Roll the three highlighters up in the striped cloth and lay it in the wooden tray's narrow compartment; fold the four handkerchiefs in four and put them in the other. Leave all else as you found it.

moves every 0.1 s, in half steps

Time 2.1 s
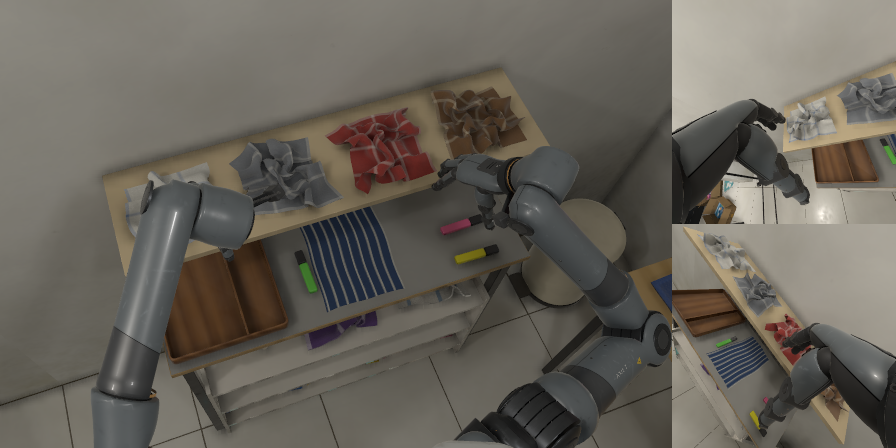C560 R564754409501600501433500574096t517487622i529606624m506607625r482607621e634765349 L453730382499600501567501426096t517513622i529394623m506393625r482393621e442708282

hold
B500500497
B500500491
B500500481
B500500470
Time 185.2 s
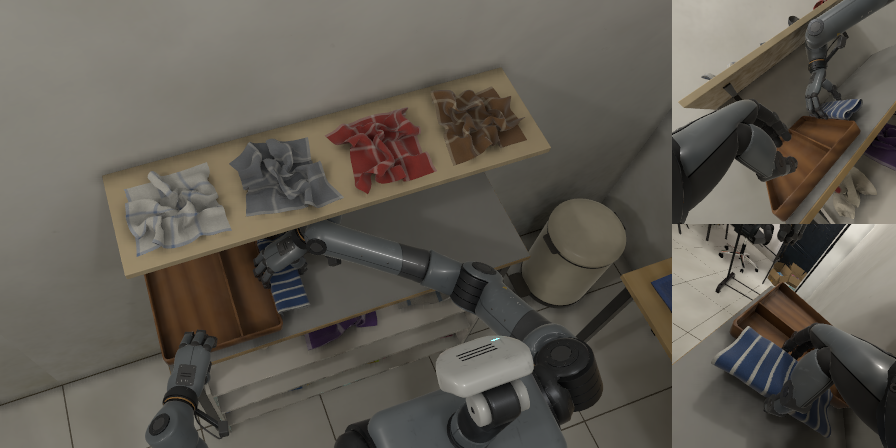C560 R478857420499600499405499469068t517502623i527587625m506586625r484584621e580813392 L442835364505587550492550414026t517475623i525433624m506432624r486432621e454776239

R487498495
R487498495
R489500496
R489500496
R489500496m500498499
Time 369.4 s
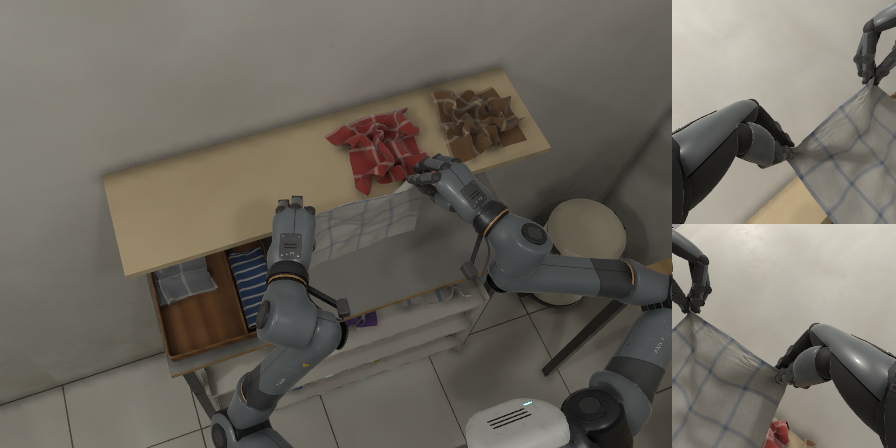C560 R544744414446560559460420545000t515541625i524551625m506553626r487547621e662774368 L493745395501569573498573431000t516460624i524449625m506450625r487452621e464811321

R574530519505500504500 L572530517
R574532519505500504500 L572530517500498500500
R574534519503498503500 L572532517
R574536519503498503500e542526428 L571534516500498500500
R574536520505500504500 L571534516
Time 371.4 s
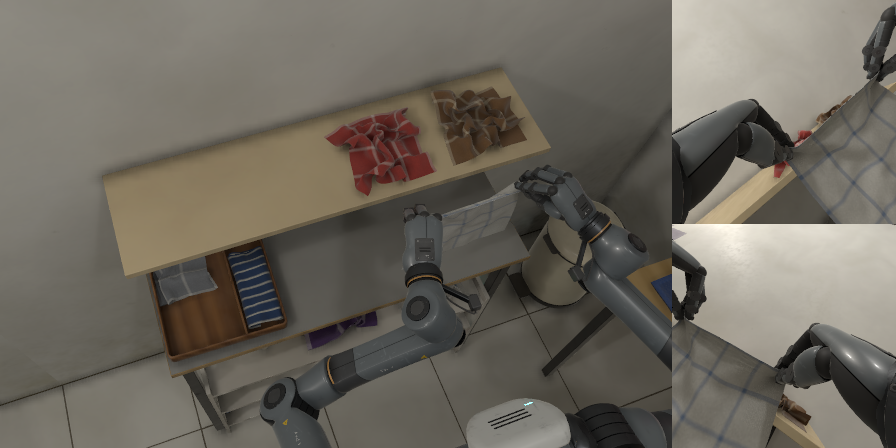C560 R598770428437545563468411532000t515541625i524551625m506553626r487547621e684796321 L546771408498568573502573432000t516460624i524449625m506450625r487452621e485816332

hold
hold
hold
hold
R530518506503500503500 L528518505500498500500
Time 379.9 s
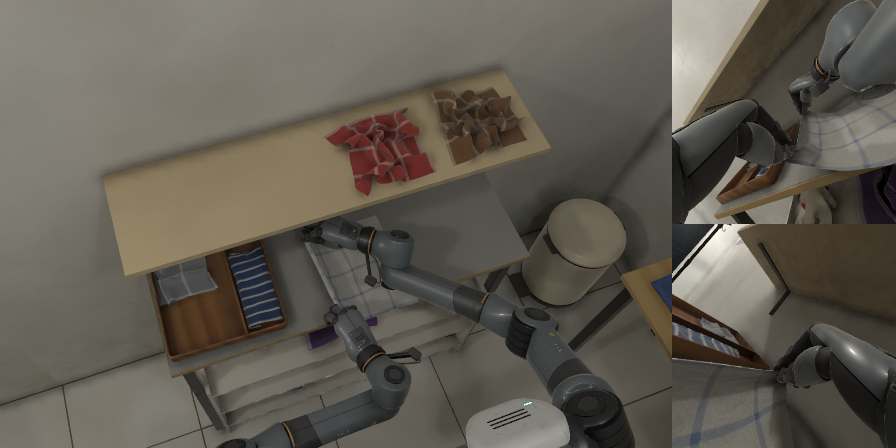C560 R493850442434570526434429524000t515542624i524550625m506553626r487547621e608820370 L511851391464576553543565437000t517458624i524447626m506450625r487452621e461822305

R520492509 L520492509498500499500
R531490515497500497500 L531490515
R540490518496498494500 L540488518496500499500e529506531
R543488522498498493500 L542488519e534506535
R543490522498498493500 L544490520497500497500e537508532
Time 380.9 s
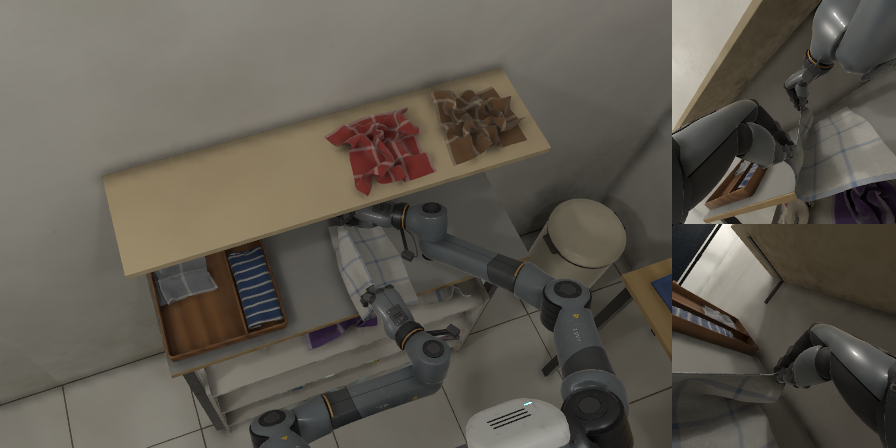C560 R515847452442579519425439525000t515542624i524551625m506553626r487547621e622805379 L533848401467581548546558433000t517458624i524447626m506450625r487452621e479825319

R542510519499496491500 L542508519495500496500
R541512521499496491500 L540512518495500496500
R540516520497496490500 L540516518493500495500
R538518520497496490500 L541518516493500495500
R536520517497496490500 L541520516495502496500
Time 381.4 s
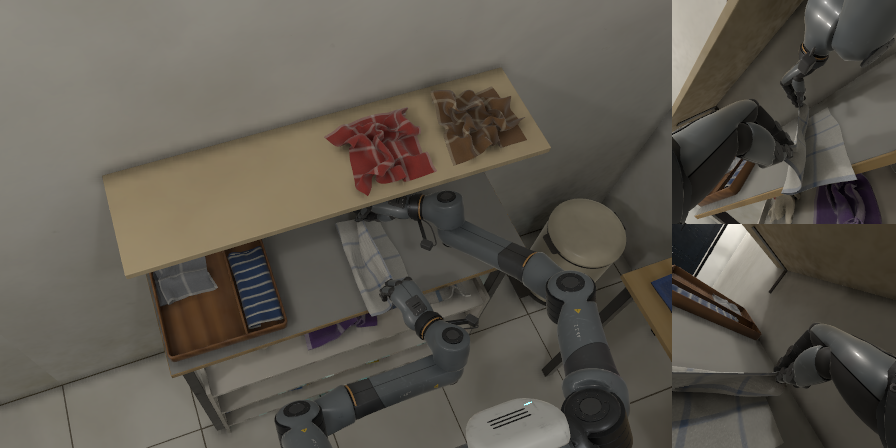C560 R526851457448584515419446523000t515542624i524551625m506554626r487547621e623800381 L544852406470585543548553430000t517458624i524447626m506450625r487452621e491827324

R535524516497494490500 L537524515493502495500
R531528515498494489500 L533526514494500494500e534498512
R527534514497496490500 L531530515496500494500
R523534512499496491500 L530532512495500496500
R518530509498496493500 L521528507495500496500
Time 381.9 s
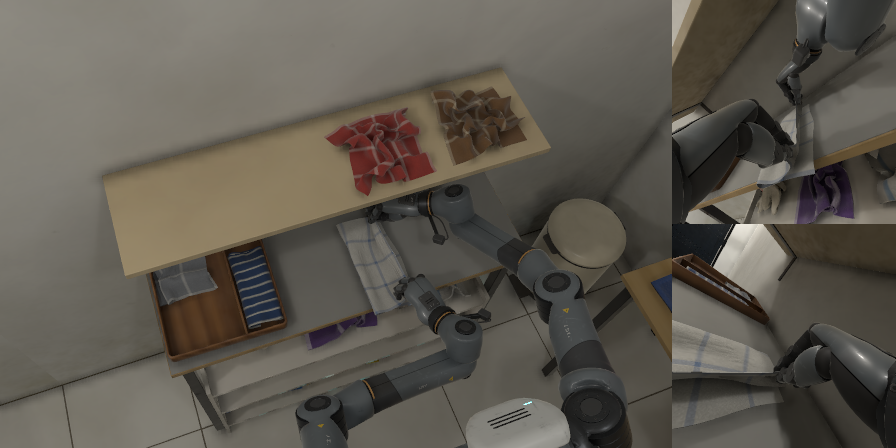C560 R535860461455589511414453520000t515543624i524551625m506554626r487547621e618800381 L553861410473588538550547427000t517457623i524447626m506450625r487452621e501827326

R511522504499498496500 L513522505495502496500
R504512501 L506512502
R502504501501500498500 L502502501500500500500t502480492
hold
hold
hold
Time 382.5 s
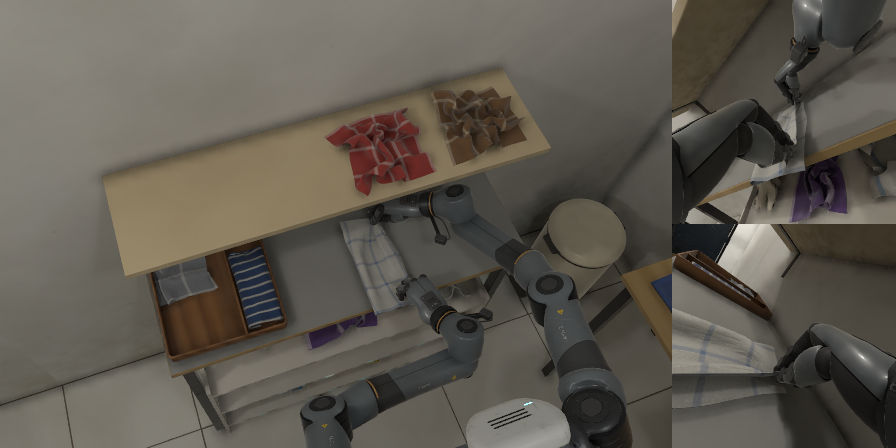C560 R536862461456589510413455520000t515543624i524551625m506554626r487547621e615802381 L554863411474589537550545426000t517457624i524447626m506450625r487452621e503827326

Rt505522491 L501500498
Rt504517493i499490496m500492496r500501500 Lt502485494i499512495m500504497r500499500
R499502502t503503498i500502500m500499498r499507501 L501502498t500498498i500499499m500496498r499493500
Rt502500499i500501499m500498498r500505500 Lt500501500i500501499m500498499r500495500
Rt502494499i501510500m500504498r499508500 Lt500509501i501493500m500492500r499490500
R500500500t502498499i500502499m500500498r500502500 Lt499507501i500499499m500496501r500496500
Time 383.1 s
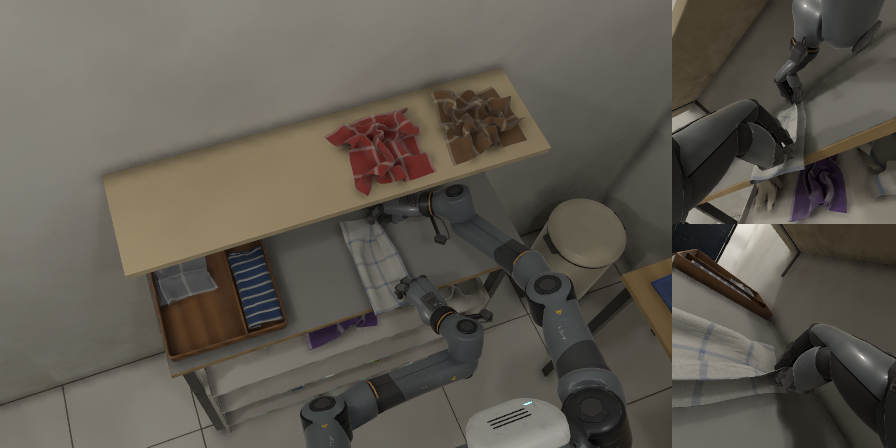C560 R536863462456589510413455520000t516539623i524556625m506555624r487554621e614802381 L554863411474589537550545426001t517461624i524443626m506444624r487444621e503827326

Rt502492499i501507499m500506499r499506500 L503500499t499511500i501493498m500491500r499492500
Rt501491500i501507500m500508500r499509500 Lt500508500i501494499m500493500r499493500
Ri501507500 Lt500505500
Rt499496501 Li500498501
Ri500501500
Rt500497500i500502500m500503500r500503500 Lt500502500i500498500m500498500r500498500
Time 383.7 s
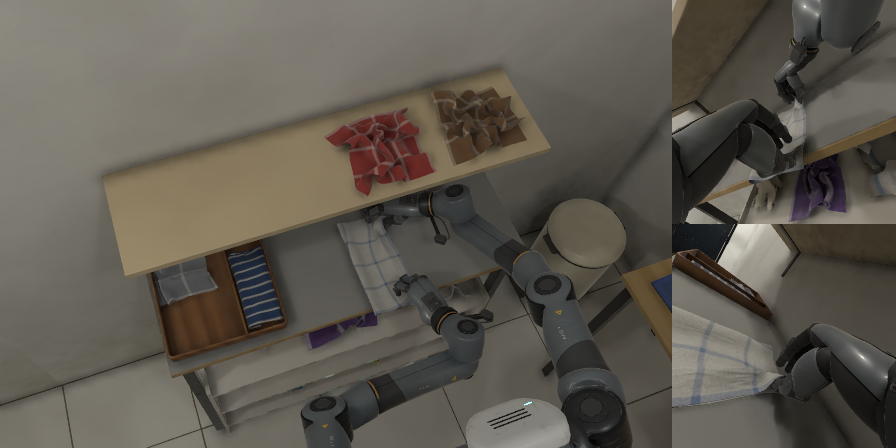C560 R536863462456589510413455520017t517530624i525564624m506564624r486564621e614802381 L555863410474589537550545426017t517470624i525437625m506436625r486436621e503827326

R503498499t500498500r500502500 L502498501r500498500
R504496499t500498500i500502500r500502500 L504496499
R506492502t500497500i500503500m500503500r500503500 L508492501t500504500i500497500m500497500r500497500
R508488501t500497500i500503500 L512488502t500502500i500498500m500498500
R513484500t500496500i500504500m500504500r500504500 L510484501t500505500i500496500m500496500r500495500
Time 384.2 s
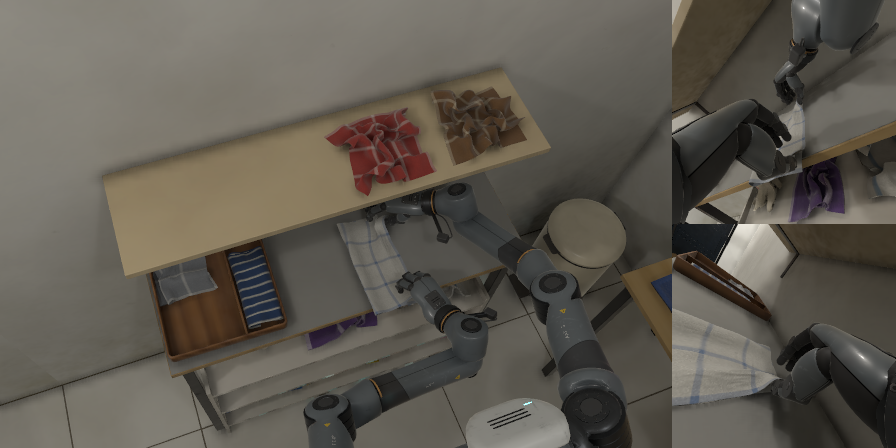C560 R537861462456589510413455520026t517526624i525568624m506568624r486568621e616801381 L557861411474589537550545426024t517474624i525433625m506433625r486432621e505827327

R515480501 L505480498500502500500t500502500i500498500m500498500r500498500
R519474500499502502500t500497500i500503500m500503500r500503500 L502474494502506501500t500504500i500497500m500497500r500497500
R521468495501504504500t500497500 L499470491504508501500t500502500
R522466491500506506500t500498500 L498470489506512502500t500502500i500498500m500498500r500498500e469494504
R522466491500508506500i500501500m500501500r500501500 L498470489506514502500t500502500i500498500m500498500
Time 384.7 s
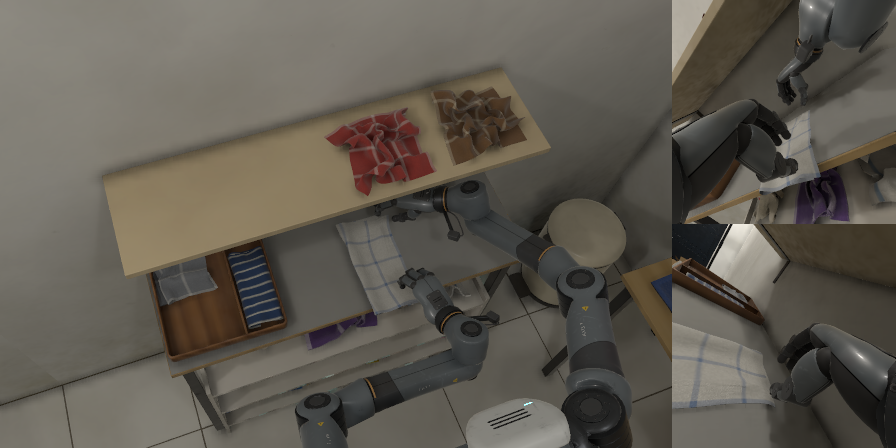C560 R543853461454588512415452523033t517522624i526571624m506571624r485572621e628796382 L557854409476588542544548424032t516477624i526429625m506429625r485429621e500826327

R517472493501506504500t500499500 L497476490503510503500r500499500
R512480496501504503500 L496482492501508503500
hold
R501496498
hold
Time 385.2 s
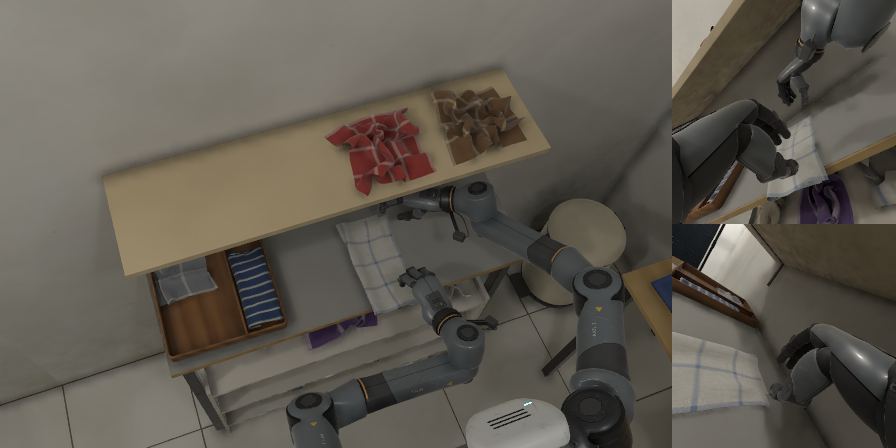C560 R545849460453587514417451525034t517522624i526572624m506572624r485572621e635794380 L556850408477587544540550423034t516479624i526428625m506428625r485428621e496825327

hold
R512500491501502503500i500501500 L494500494502504501500
R520502479502506505500t500499500m500501500r500501500 L484500486504508501500t500501500i500499500m500499500r500499500
R531502466502508507500 L473502480508514503500
R537500456503510510500i500501500m500502500r500502500 L469502474509520503500i500499500m500499500r500498500
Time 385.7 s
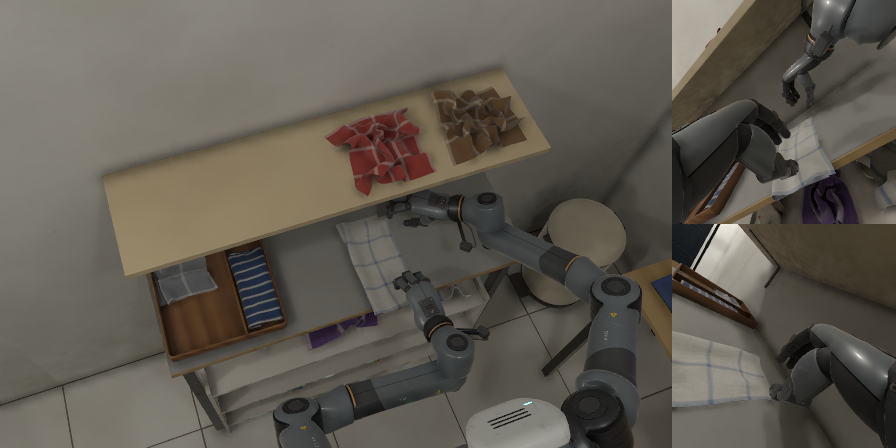C560 R550849455450585518420447528035t516521624i526573624m506573624r485573621e643796377 L552850405480584550532554422035t516479624i526427625m506427625r485427621e490825325

R541500451505512510500t500499500m500501500r500501500 L467506474509520503500i500499500m500499500
R538502447504512512500t500498500i500502500m500501500r500501500 L466506475510520501500t500502500i500499500m500499500e433486474
R536502447504512512500i500501500r500501500 L468506476510520501500i500499500m500499500e435480475
R532502445503512510500i500502500m500501500 L469508479509520503500i500498500m500498500r500499500e439480474
R528502444505514510500i500501500m500501500r500501500 L474510484509520503500e447480475
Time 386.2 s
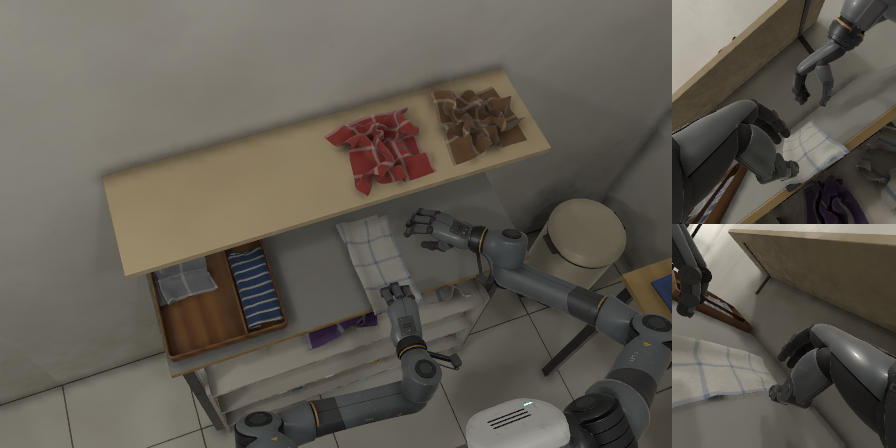C560 R559849440445579527429438535039t516519623i526575624m506574624r485575621e661804360 L544852398488579561515562423039t516481624i526425625m506425625r485426621e472822318

R525502441505514510500t500499500m500501500r500501500 L477510488512520502500t500501500r500499500e453478477
R517506438505514510500m500501500 L482512491512520502500
R509510438507516511500t500499500i500501500m500501500r500501500 L483514494510518501500r500499500
R505516438507516511500 L484516498511518500500
R498518438506516508500t500499500m500501500r500501500 L485516499511518500500t501501500i500499500m500499500r500499500
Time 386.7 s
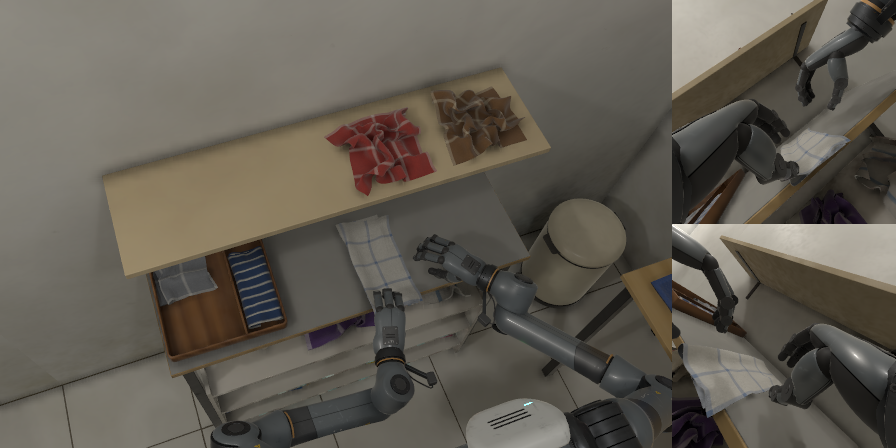C560 R563851424442571540441430540041t516518623i526576624m506576624r485576621e666822335 L540855397499571570501570429040t516482624i526425625m506425625r485424621e461817312

R494520439506514508500 L487516500509516499500
R491522440506514508500t500499500i500501500m500501500r500501500 L487518500509516499500t500502500r500499500
R488526443506514508500 L489522500509514499500t500501500
R485530446506512506500t501499500m500501500r500501500 L491524501509514499500t500501500i500499500m500499500r500499500
R483540458505510504500 L492532504507510498500e499496502
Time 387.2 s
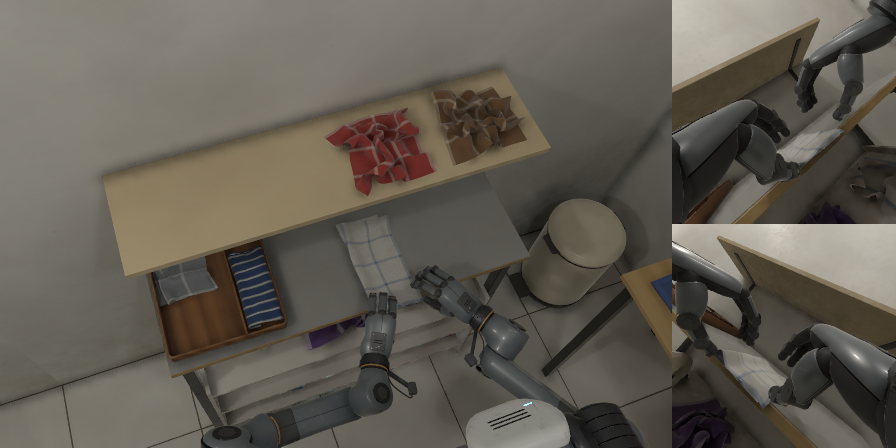C560 R560858408444565551451424543043t517517623i526577624m506577624r485577621e654837308 L538861397510565575491576436043t517483624i526423625m506423625r485423621e457814309

R482548473503506503500 L494538506504506499500e506502506
R481556487t500499500 L499542510e513510507
R482554496 L500538513e516514508
R482532509 L500524517
R483510517 L499508521
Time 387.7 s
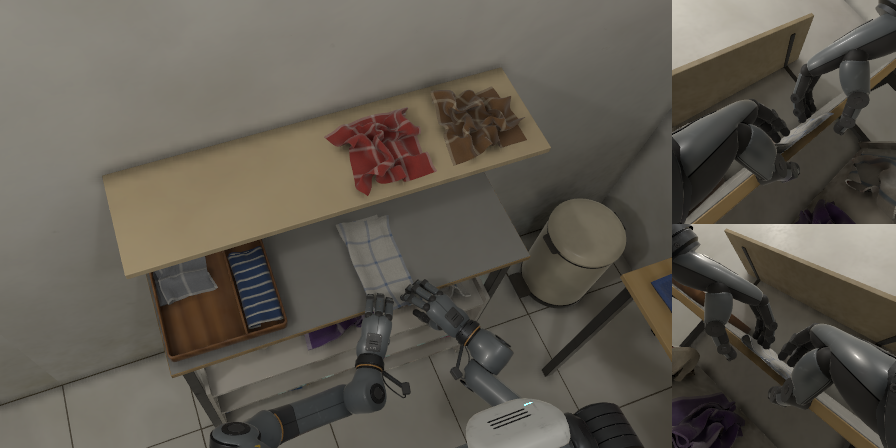C560 R555870407444564553453423543044t517517623i526577624m506577624r485577621e643843301 L538870401511564576490577437044t517483624i526423625m506423625r485423621e461816312

R488502515 L499500515
hold
hold
hold
hold
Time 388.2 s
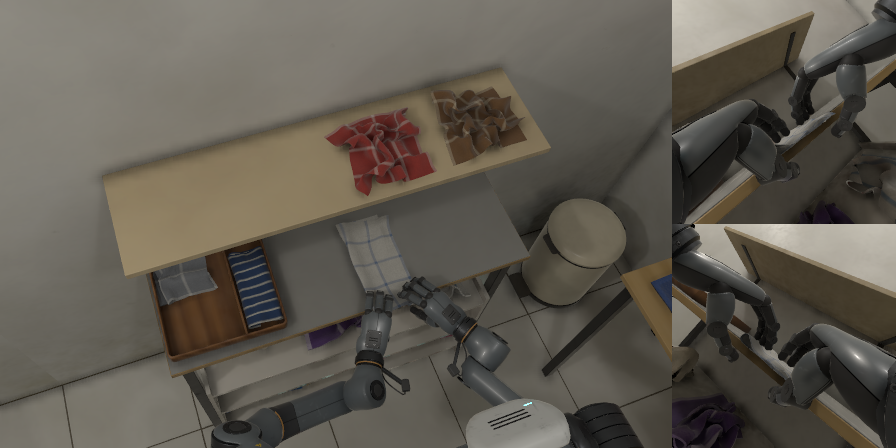C560 R554870409444564552453423543044t517516623i526577624m506577624r485577621e642843303 L537870402511564576490577437044t517483624i526423625m506423625r485423621e461816312

R498498506t500501500r500499500 L499500508i500501500m500501500r500501500
R495498513498500499500t500503500i500498500m500497500r500498500 L498500516498500499500t500498500i500503500m500503500r500502500
R495496515496500499500t500505500m500499500 L498498516t500495500m500502500r501506500
R496496511496500499500t500502500m500498500r500498500 L498496512496500501500t500498500m500502500r500502500
R498496506497500497500t500502500i500499500r500497500 L497496508t500497500i500502500m500502500r500505500
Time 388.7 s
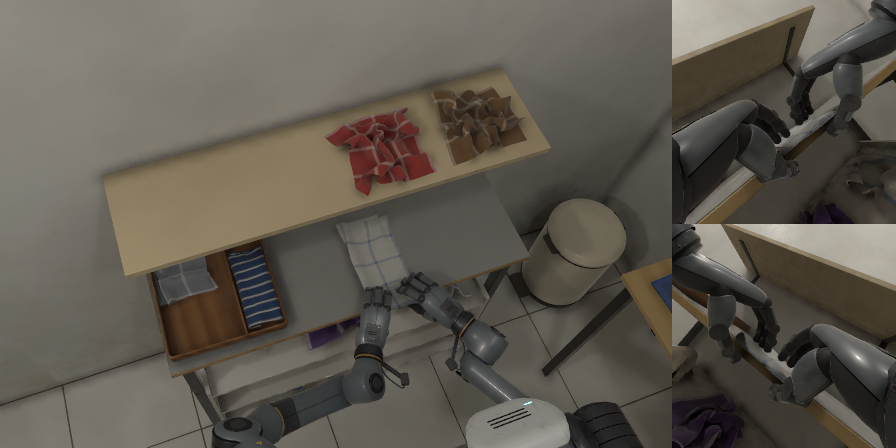C560 R553870412444566551452425545039t517520624i526575624m506575624r485575621e642843307 L537870405511566574490575435038t517480624i526426625m506425625r485427621e462816313

Rt500507499i500496500m500497500r500496500 L499496502497500501500t500492498i500505499m500504499r500505500
R501496498499500497500t500502500m500496500 L501498498496500501500t500499500i500501500m500501500r500502500
R501496498497500497500t500504500m500498500r500497500 L499496497t500494499i500503500m500502500r500503500
R503498499t500499500m500498500 L498496499497500501500i500502500m500501500
R503498499497500497500t500501500r500496500 L498498499496500501500t500494499i500503499m500502499r500503500
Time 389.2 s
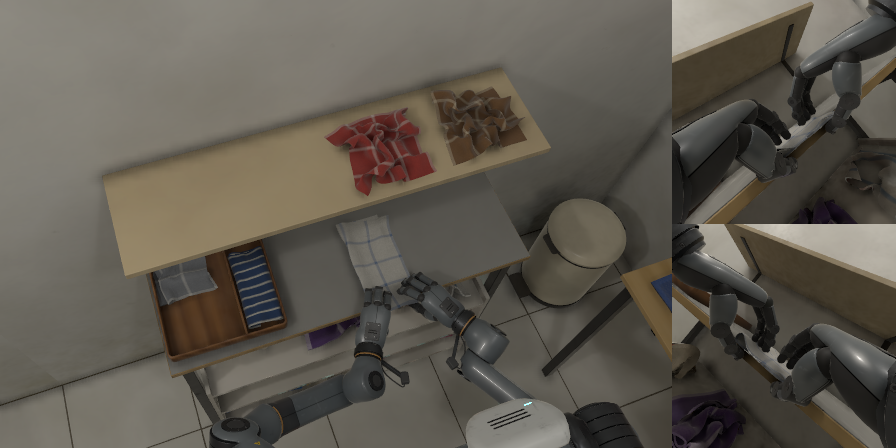C560 R554869411446568549450427547031t517524623i526571624m506572624r485570621e644843308 L537869405511568572490573432029t517475623i526430624m506428624r486432621e461815313

R503496499t500507499i500496500m500497500r500496500 L501496498i500503500m500502500r500503500
R501496498499500497500t500503500m500496500 L501496498498500499500i500502500m500502500
R501498498t500502500i500496500m500495500 L501496498497500501500t500497500
R501496498498500499500t500501500i500499500m500499500r500497500 L499496497497500501500t500495500i500502500m500502500r500501500
R503496499496500499500t500499500i500499500m500499500r500498500 L499496497t500496500r500502500
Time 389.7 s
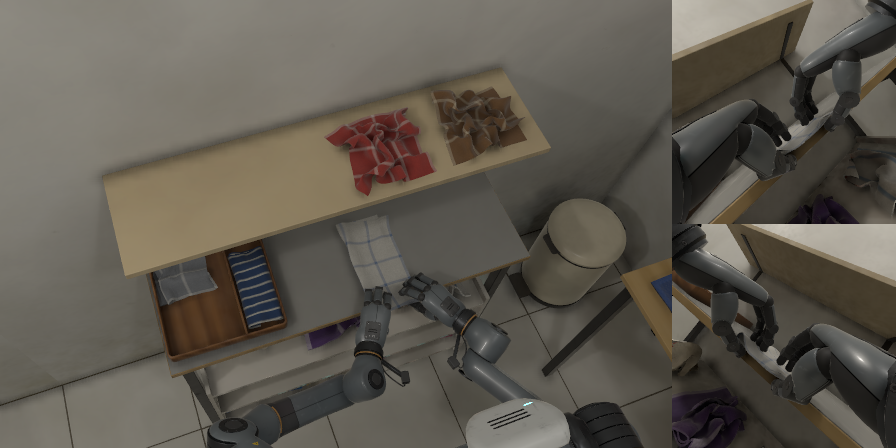C560 R554868411447570548449429548023t517528623i525567624m506567624r486565621e646842308 L537868404511570570490571431023t517471623i525433624m506431624r486435621e460814313

R503496499t500500501r500496500 L499496497498500499500i500502500m500502500
R501496498499500497500t500506499i500496499m500497499r500497500 L501496498496500501500t500497500i500502500m500503500r500503500
R501496498t500503500i500496500m500495500r500497500 L501496498i500502500
R503496499499500497500t500504500 Lt500496499i500503500m500503500r500502500
Rt500502501i500497501m500496501r500497500 L499498497498500499500t500495499i500504500m500503500r500502500
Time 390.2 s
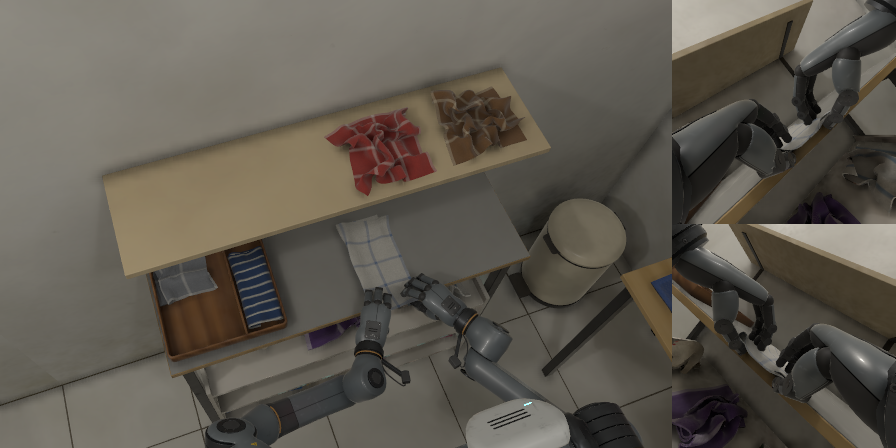C560 R555867410449572547447431549015t517531623i525563624m506563624r486562621e648841309 L537867404511572569490570429015t517467623i525436624m506435624r486438621e459813313

R501498498498500499500t500503500i500496500m500496500r500498500 L499498497t500497499i500502499r500502500
R501496498498500499500t500501500i500499500m500499500r500496500 L499498497497500501500t500498500i500502500r500503500
R503496499499500497500t500508498i500495499m500497499r500495500 L501498496497500501500t500498500i500501500m500502500
R503498499499500497500t500504500i500495500m500495500 L501498496t500498500
Rr500495500 L499498497497500501500t500496499i500503499m500502499r500502500e496492505
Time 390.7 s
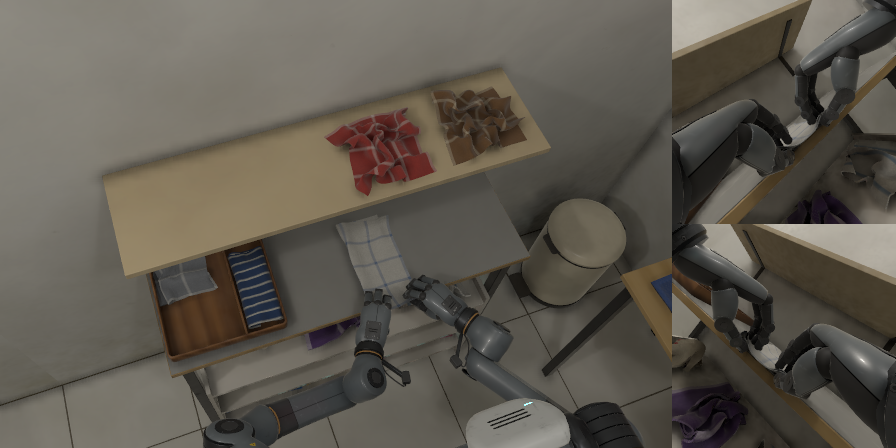C560 R555867410450573546446432550004t517537623i524557624m506557624r487556621e650840310 L537867403510573567489568428009t518464622i525439624m506438624r486441621e458813312

R503498499498500499500t500501501i500496500m500496500r500495500 L499498497t500496499i500503499m500502499
R503498499t500503500i500495500m500495500r500495500 L501498498498500499500
R501498498t500504500m500495500r500495500 L501500498498500499500
Rt500505500i500495500m500495500r500496500 Lt500499500i500501500m500501500r500501500
Rt500506500i499493499m500494500 Lt500499500
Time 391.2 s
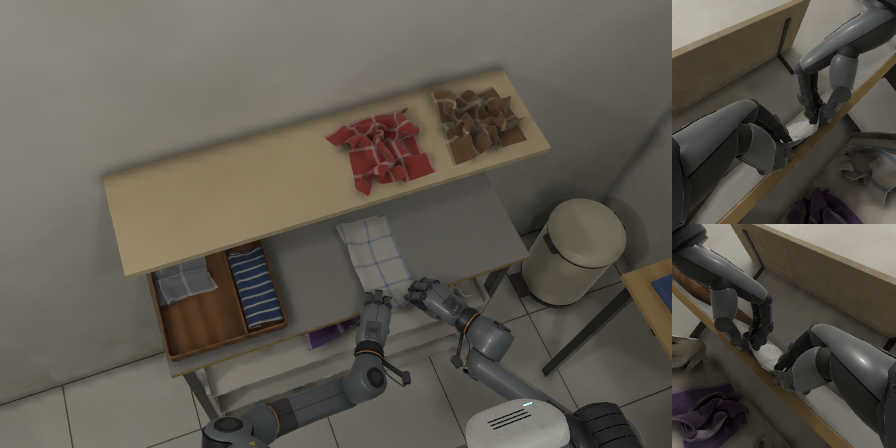C560 R555866410450574545446433551000t517537624i524554626m506552626r487549621e650840310 L537867402510574566489567427003t518460621i525442623m506440623r487443621e458812313

Rt500507499
Rt501510497i499493498m500496498 Lt500499500i500501500m500501500r500501500
Rt502520493i499489496m500493496 Lt500498500
Rt503527490i499485494m500491495 Li500502500m500501500
Lm500502500r500501500
Lt500498499r500502500
R502500501499500497500 L500498500t500497499i500503499m500502500
R502492501 L499488502
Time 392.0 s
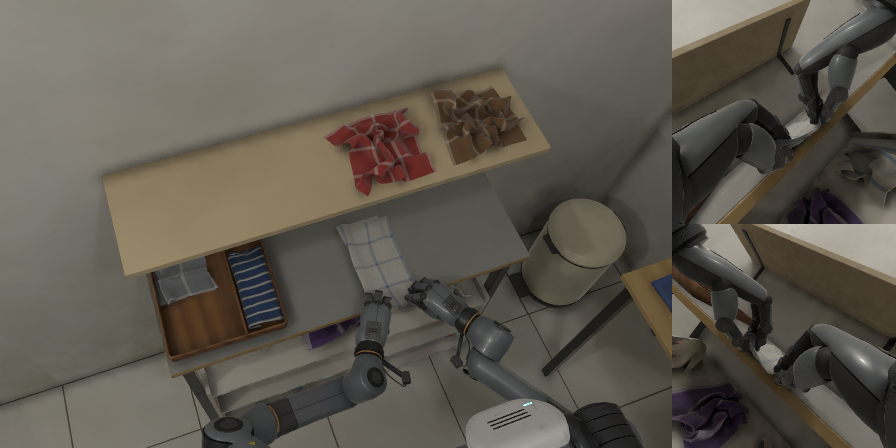C560 R555866410451574545446433551000t515539625i524552625m506552626r487548621e651840311 L537867402510574566489567427001t518460622i524443624m506442624r487445621e458812313

R499478502 L497474503
R497462503 L497460503
R497450503501500498500 L499450504
R497446503 L499446504e486472504
R497446503 L497444503e485468505
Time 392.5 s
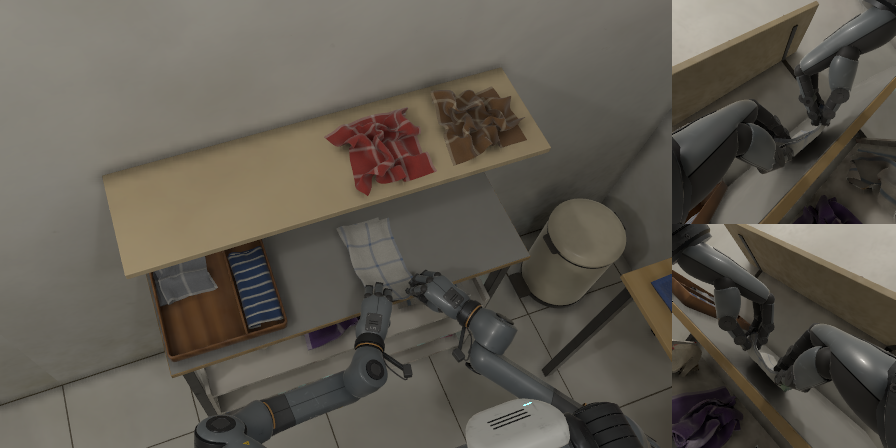C560 R555856410452575545445434551000t515539625i524551625m506552626r487548621e655837315 L536856404510574566489567427000t518459622i524443624m506442624r487446621e455807313

R495446502500498500500 L496444501e485470501
R493444502 L494444500e485472499
R492444499500498500500 L492446499e486472497
R492444499500498500500 L491444501e486470497
R490446499500498500500 L490446499500498500500e486470497
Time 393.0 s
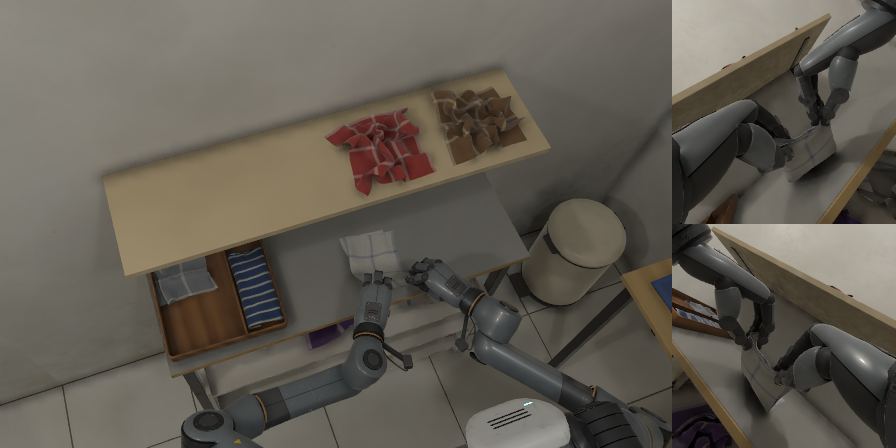C560 R553841410451575544444434550000t515539625i524551625m506552626r487548621e660832323 L534841404510574566489567427000t518459622i524443623m506442624r487446621e450798313

R487446500500496500500 L488446498
R488446498 L486446497
R487446495 L486446497500498500500
R483448494500498500500 L484450492
R479450493 L480450491e483464483
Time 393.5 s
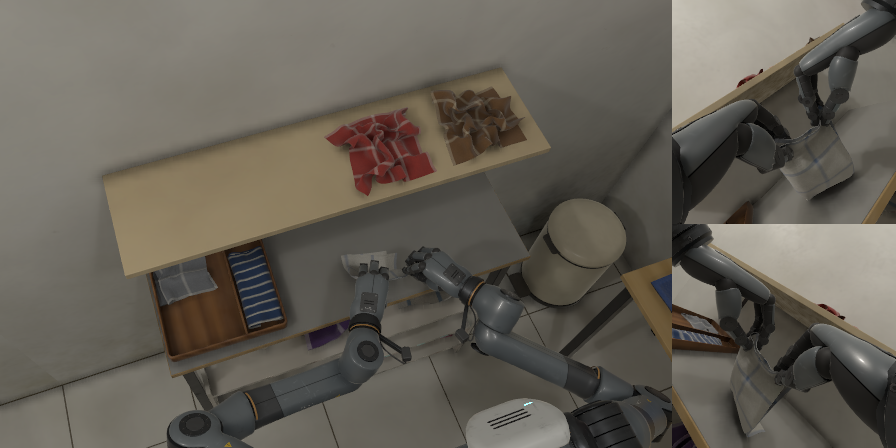C560 R549826409450575543443434549000t515539625i524551625m506552626r487548621e661827333 L530826403509574566490567426000t518459622i524443623m506442624r487446621e446791310

R477452488500498500500 L475452487502498501500e483460481
R474454484 L472454484
R470456483500498500500 L470456483500498500500
R468458482 L468458482
R466460482500498500500e479494537 L466460482500498500500
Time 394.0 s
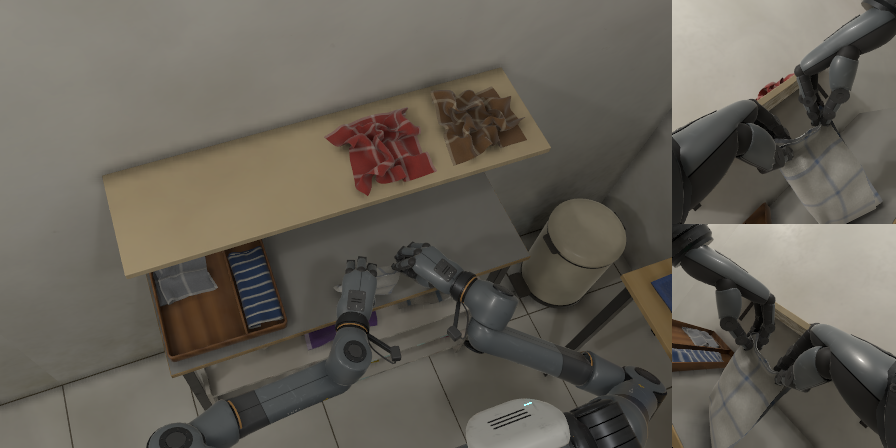C560 R541814405449575542442434548000t515539625i524551625m506552626r487548621e657827342 L523814398508574567491567426000t518459622i524443623m506442624r487446621e441780302

R467462480e476494538 L464462481
R465464479503498499500e471500534 L465462479500498500500
R465464479500498500500 L465464479
R472470482500498500500 L470470483500498500500
R479478486500498500500 L479478488
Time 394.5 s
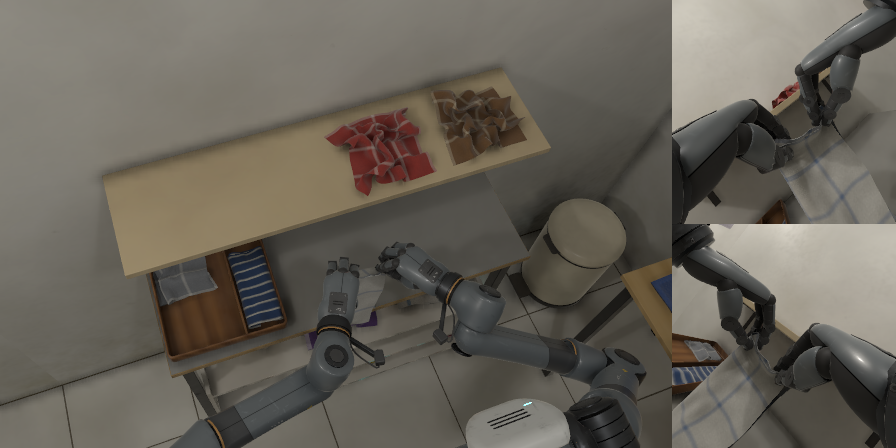C560 R532804400449575542442434547000t515539625i524551625m506552626r487548621e649826351 L514804393507574567492567426000t518459622i524443623m506442624r487446621e437771289

L490490492
hold
R500500500 L500500500
hold
hold
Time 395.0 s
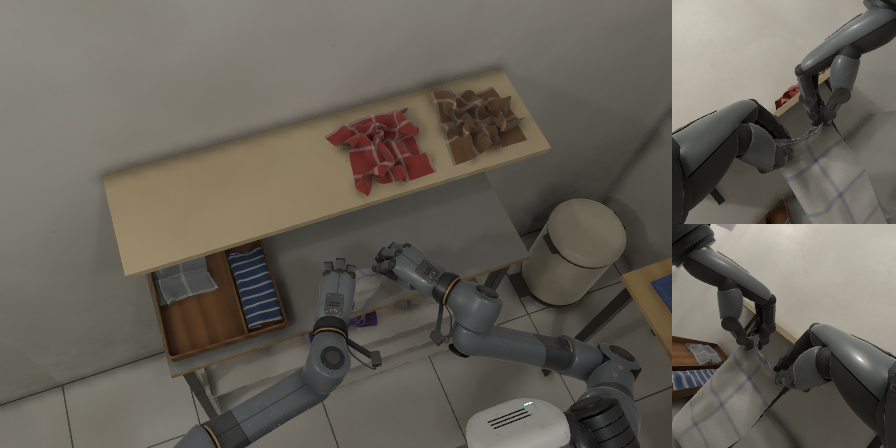C560 R531803399448575542441434547000t515539625i524551625m506552626r487548621e647826352 L512803392506574567492567426000t518459622i524443623m506442624r487446621e437770287

hold
hold
hold
hold
hold
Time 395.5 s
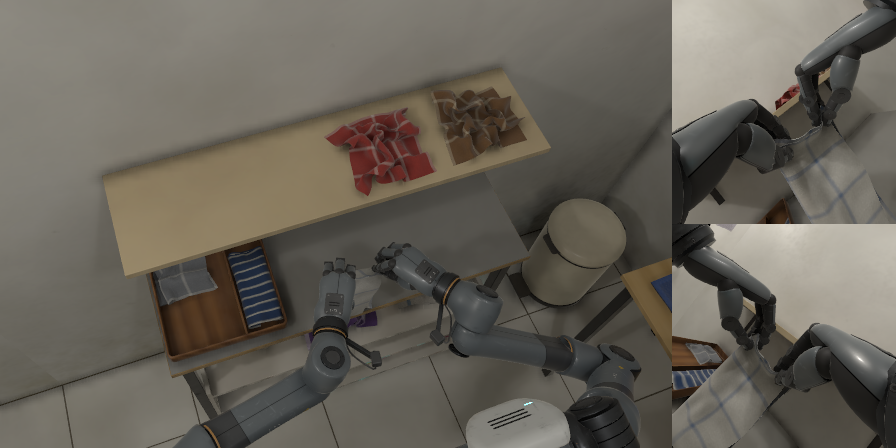C560 R531803399448575542441434547000t515539625i524551625m506552626r487548621e647826352 L512803392506574567492567426000t518459622i524443623m506442624r487446621e437770287

hold
hold
hold
hold
hold
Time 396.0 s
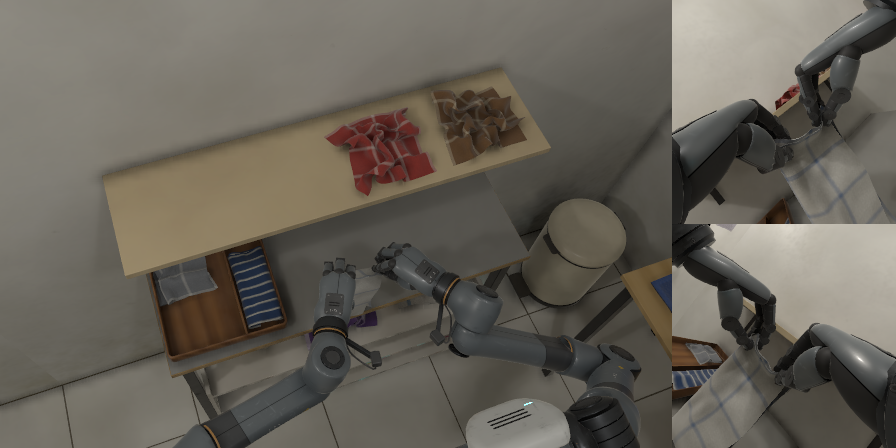C560 R531803399448575542441434547000t515539625i524551625m506552626r487548621e647826352 L512803392506574567492567426000t518459622i524443623m506442624r487446621e437770287

hold
hold
hold
hold
hold
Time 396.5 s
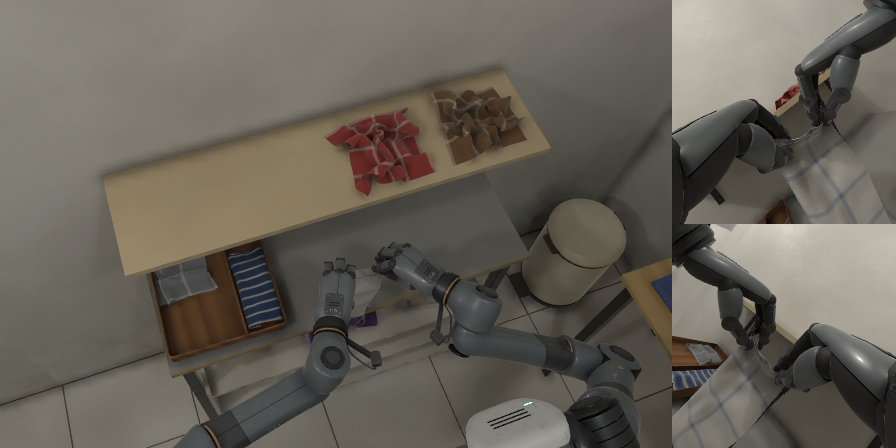C560 R531803399448575542441434547000t515539625i524551625m506552626r487548621e647826352 L512803392506574567492567426000t518459622i524443623m506442624r487446621e437770287

hold
hold
hold
hold
Le499508497
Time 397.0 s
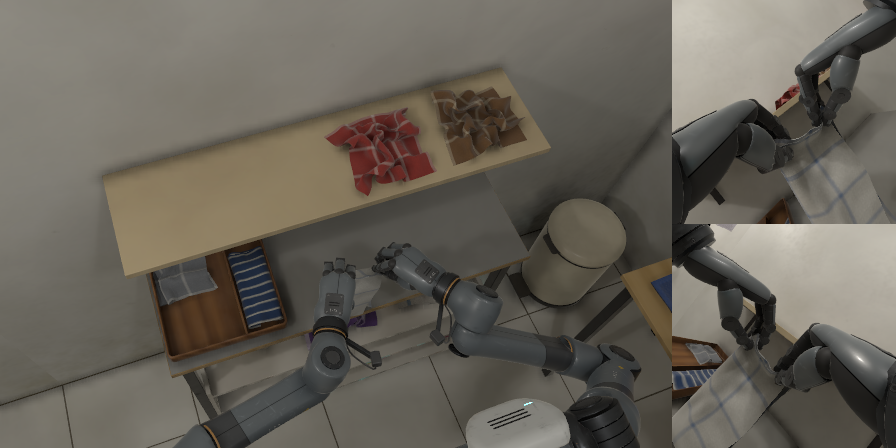C560 R531803399448575542441434547000t515539625i524551625m506552626r487548621e647826352 L512803392506574567492567426000t518459622i524443623m506442624r487446621e437770287

Le498526495
Le498540495
L500500500e500546494
L502500501501500498500e501550492
R502498501 Le503554491
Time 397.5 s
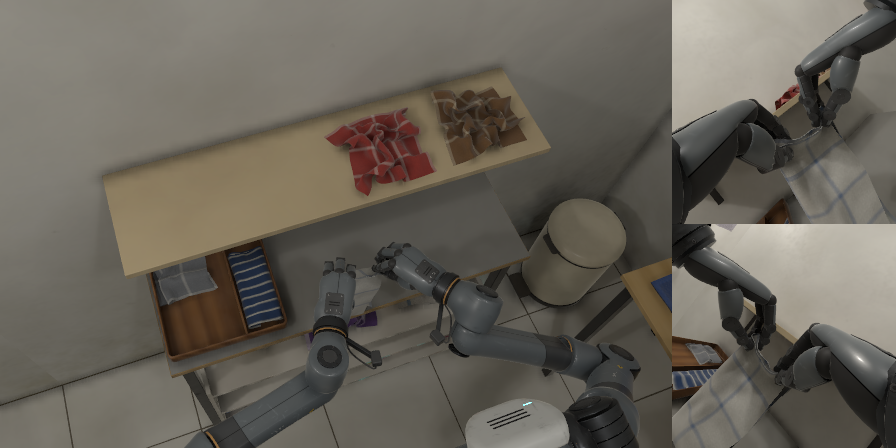C560 R531803399448575542441434547000t515539625i524551625m506552626r487548621e647826353 L512803393507574567493567426000t518459622i524443623m506442624r487446621e437780286

Le507558492
L501502498e508558490
Le512560491
R491498497 L491498495e508536484
R478494490500498500500 L478496490
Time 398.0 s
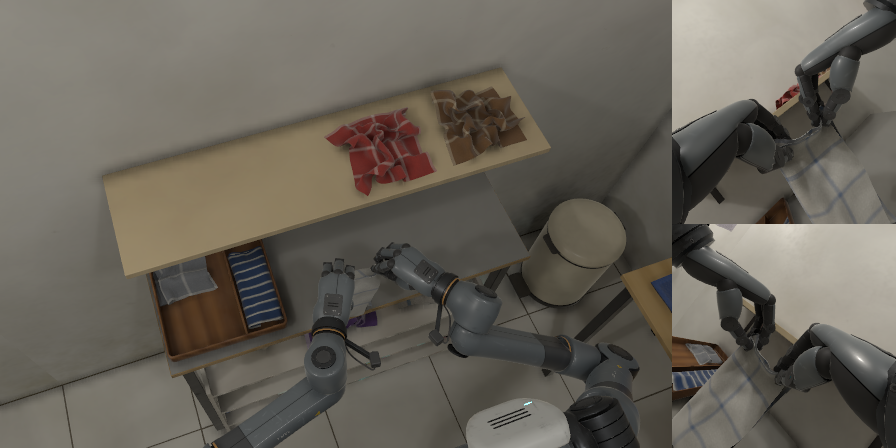C560 R529803399448575541442434547000t515539625i524551625m506552626r487548621e647826353 L511803392506574567493567426000t518459622i524443623m506442624r487446621e439794283

R462490482500496500500 L461494484500498500500
R448488478500496500500 L448494480
R443488476500496500500 L440494477501498498500
R443490474502496501500 L440494477501496498500
R443490474502496501500 L440494477502496501500
